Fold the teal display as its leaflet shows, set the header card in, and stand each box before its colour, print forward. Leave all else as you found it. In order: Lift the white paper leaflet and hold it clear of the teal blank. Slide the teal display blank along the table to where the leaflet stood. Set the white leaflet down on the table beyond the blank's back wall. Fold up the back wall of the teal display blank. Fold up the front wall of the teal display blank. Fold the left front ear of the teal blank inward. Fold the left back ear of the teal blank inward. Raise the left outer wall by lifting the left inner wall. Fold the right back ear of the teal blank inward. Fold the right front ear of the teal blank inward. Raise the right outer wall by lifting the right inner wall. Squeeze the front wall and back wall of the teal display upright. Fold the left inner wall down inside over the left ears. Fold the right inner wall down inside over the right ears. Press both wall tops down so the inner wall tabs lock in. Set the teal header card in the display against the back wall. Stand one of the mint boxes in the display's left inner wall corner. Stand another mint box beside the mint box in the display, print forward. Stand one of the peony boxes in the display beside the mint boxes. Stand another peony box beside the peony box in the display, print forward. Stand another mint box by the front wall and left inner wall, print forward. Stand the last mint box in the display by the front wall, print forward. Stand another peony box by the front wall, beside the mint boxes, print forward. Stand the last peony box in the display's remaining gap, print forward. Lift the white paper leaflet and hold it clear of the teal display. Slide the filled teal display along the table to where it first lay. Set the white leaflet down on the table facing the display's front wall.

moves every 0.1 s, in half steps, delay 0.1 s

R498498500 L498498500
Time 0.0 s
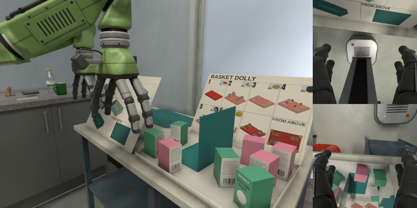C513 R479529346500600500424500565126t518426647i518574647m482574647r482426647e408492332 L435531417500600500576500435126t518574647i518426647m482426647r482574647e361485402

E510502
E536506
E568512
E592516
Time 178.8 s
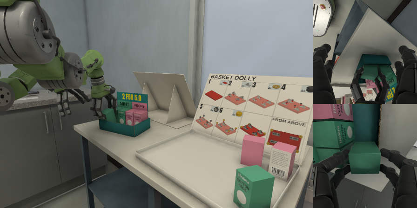C513 R438558459512597519453522415057t518463647i518537647m482536647r482463646e436503370 L401550461536593510522481596126t519574647i518426646m482426646r482574647e370523384

R498494493m500506500
R498484493
R498476493r500498500
R498466493t500499500
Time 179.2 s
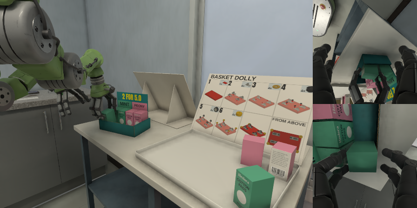C513 R438555458511597519453523415068t518458647i518542647m482542647r482458646e436503369 L401550461536593510522481596126t519574647i518426646m482426646r482574647e370523384

R497460490
R496456489
R495458486
R508474483499502502500
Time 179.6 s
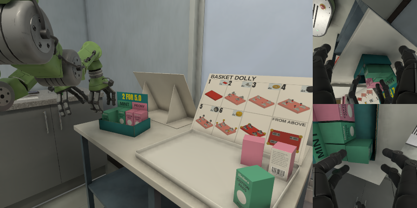C513 R437547456511597520453523415068t518458647i518542647m482542647r482458646e436501368 L401550461536593510522481596126t519574647i518426646m482426646r482574647e371523384

R526490479499504502500
R555498467499508502500
R579498455498512503500
R597496445496514505500
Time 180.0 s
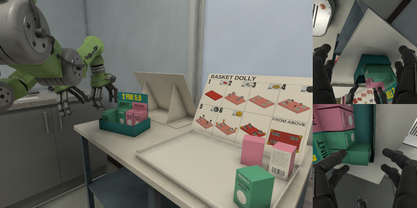C513 R446545451511598518449521417069t518458647i518542647m482542647r482458646e440502363 L401550461536593510522481596126t519574647i518426646m482426646r482574647e370523384

R604496438496516505500
R607498435496516505500
R605498431498516503500
R601498423498516503500
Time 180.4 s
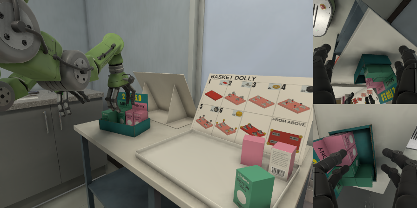C513 R469544437508598515438517423069t518458647i518542647m482542647r482458646e447503354 L402550461536593510522481596126t519574647i518426646m482426646r482574647e371523384

R594500415495516504500
R584500408495516504500e512496454
R579500402496518502500e506494452 Le500498497
R579502399496518502500e504494455 Le500502500
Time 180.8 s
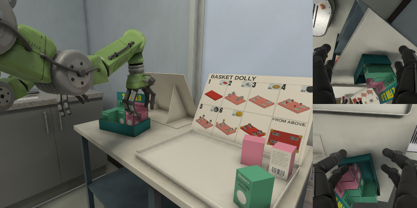C513 R489544418507599513429513431069t518458647i518542647m482542647r482458646e450503344 L402550461536593510522481596126t519574647i518426646m482426646r482574647e370522384

R576504399495516504500
R573502400495516504500
R576502399495516504500
R577502398496516502500
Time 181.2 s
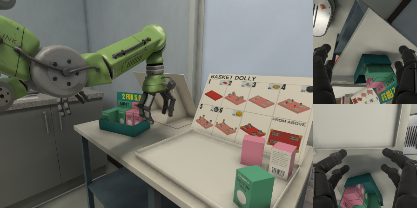C513 R505545396505599510420510440069t518458647i518542647m482542647r482458646e451502337 L402550461536593510522481596126t519574647i518426646m482426646r482574647e370523384

R574502398496516502500
R574502398495516504500
R576502399493516502500
R576502399494516501500
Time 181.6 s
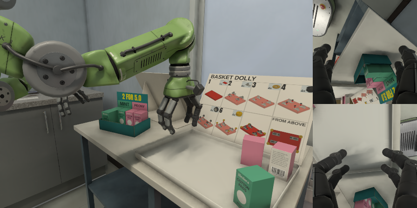C513 R522545374503600507413506450069t518458647i518542647m482542647r482458646e456501334 L402550461536593510522481596126t519574647i518426646m482426646r482574647e371523384

R576502399494518501500
R576502399493518502500
R575502401493516502500
R567502411494514501500
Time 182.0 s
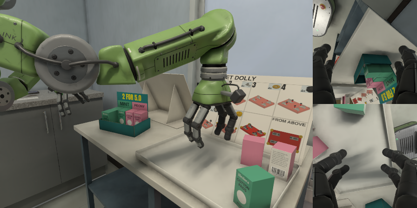C513 R539546352501600503408502462069t518458647i518542647m482542647r482458646e467498332 L402550461536593510522481596126t519574647i518426646m482426646r482574647e371523384

R555500427497510500500
R535498451498508499500
R518498473
R510500483497502500500
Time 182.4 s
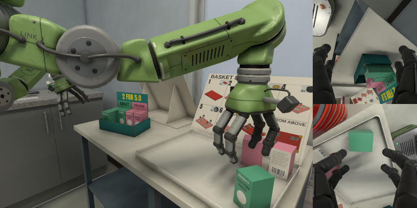C513 R549546339500600502405501469069t518458647i518542647m482542647r482458646e474497329 L402550460536593510522481596126t519574647i518426646m482426646r482574647e370523384

R512498484497502500500
R510498483498504499500
R510498483
R506498489
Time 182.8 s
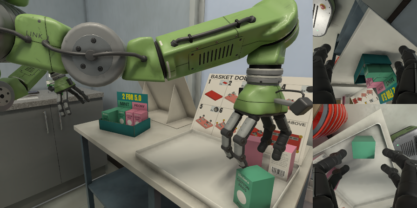C513 R552546335500600501404500471069t518458647i518542647m482542647r482458646e476496328 L402550461536593510522481596126t519574647i518426646m482426646r482574647e370523384

hold
hold
hold
hold
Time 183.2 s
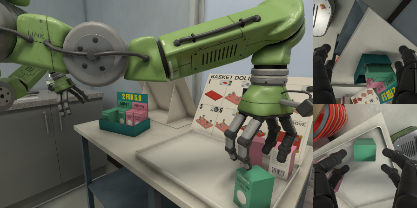C513 R553546334500600501404500471069t518458647i518542647m482542647r482458646e477496328 L402550460536593510522481596126t519574647i518426646m482426646r482574647e370523384

hold
R497498500
R496498502
hold
hold
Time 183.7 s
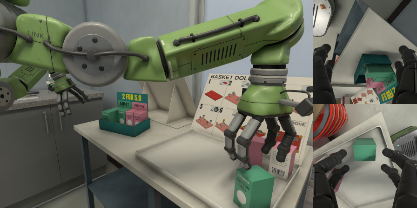C513 R552546334500600500404500471069t518458647i518542647m482542647r482458646e476496328 L402550460536593510522481596126t519574647i518426646m482426646r482574647e370523384

hold
R498526499500502500500t500505500i500495500m500495500r500505500 Le501510506
R500552497500504500500
R500558497t500505500i500495500m500495500r500505500
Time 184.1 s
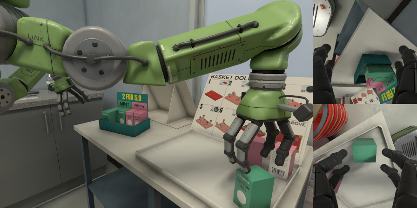C513 R552552334500600500404500472062t518461647i518539647m482539647r482461646e476499328 L402550460536593510522481596126t519574647i518426646m482426646r482574647e371524385

R500546500t500505500i500495500m500495500r500505500
R497530500t500505500i500495500m500495500r500505500
R498510499t500505500i500495500m500495500r500505500
Rt500501500i500499500m500499500r500501500
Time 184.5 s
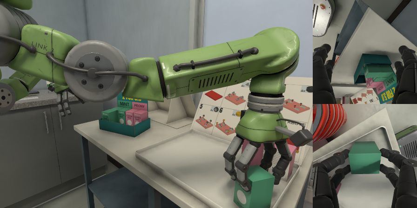C513 R553559334500600500404500472054t518465647i518535647m482535647r482465647e476502328 L402550460536593510522481596126t519574647i518426646m482426646r482574647e371524385

Rt500504499i500493499m500493499r500506499
Rt500508498i500488498m500488498r500511498
Rt500510498i500485497m500485497r500514497
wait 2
R496478499
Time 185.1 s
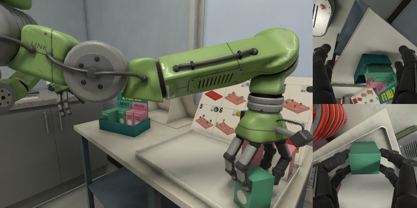C513 R553559334500600500404500472052t518466646i518534646m482534646r482466646e476502328 L402550461536593510522481596126t519574647i518426646m482426646r482574647e371524385

R496450499
R498418499
R496398502
R489406514500498500500
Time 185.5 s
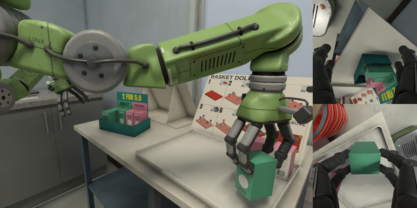C513 R552543334500600501404501472052t518466646i518534646m482534646r482466646e477496328 L402550460536593510522481596126t519574647i518426646m482426646r482574647e371524385

R477430530500494500500
R460456553503490500500
R446478572503488500500
R433492589504484498500
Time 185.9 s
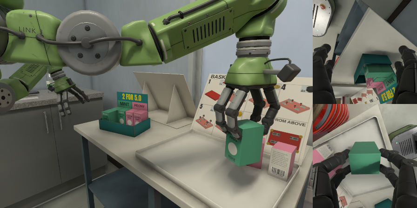C513 R545533345501600502406502466052t518466646i518534646m482534646r482466646e471492331 L402550460536593510522481596126t519574647i518426646m482426646r482574647e371524385

R425496599504482498500
R422498604504482498500e454520518
R422500607507482498500e460524517 Le500504503
R422502607507482498500
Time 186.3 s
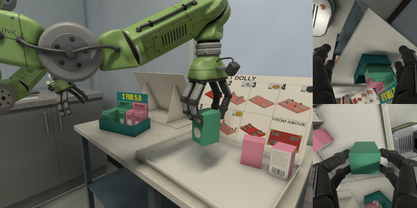C513 R528533368504600505412506454052t518466646i518534646m482534646r482466646e460496335 L402550461536593510522481596126t519574647i518426646m482426646r482574647e371525385

R423500605504482498500
R420500605504480498500
R422498607507480498500
R423500605507482498500
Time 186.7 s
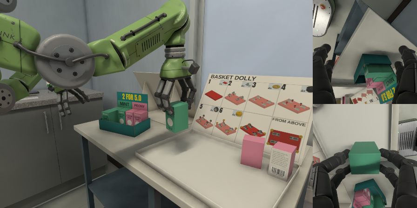C513 R512533391505600508419509442051t518466646i518534646m482534646r482466646e455499339 L402550461536593510522481596126t519574647i518426646m482426646r482574647e371524385

R422500607505482496500
R420498605505482496500e489502534
R422498604505482496500
R419500604506480495500
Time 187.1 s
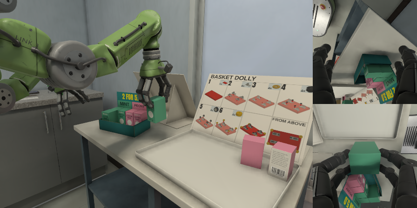C513 R495533415507599511428513432051t518466646i518534646m482534646r482466646e453500347 L402550461536593510522481596126t519574647i518426646m482426646r482574647e371524385

R417500600506480495500
R409500594505482496500
R402502587505482496500
R394502578506480495500
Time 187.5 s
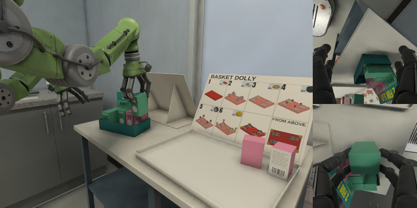C513 R475533436509598515439517422051t518466646i518534646m482534646r482466646e449501358 L402550461536593510522481596126t519574647i518426646m482426646r482574647e371524385

R391504568506480495500
R401504555505484496500
R415504546504488495500
R442502531502490497500
